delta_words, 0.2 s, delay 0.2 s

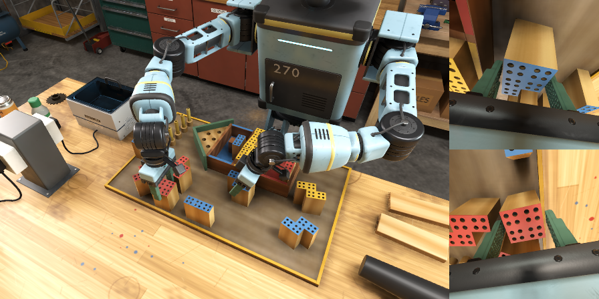R -192 708 553, 0 100 0, -38 0 -93, 64. L 33 723 575, -37 91 19, -45 0 -90, 64. Base. Camera 800, -1 71 71, 100 2 0

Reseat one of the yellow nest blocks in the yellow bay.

R right 0 tipaway 0 L up 5 tipaway 0 open 4
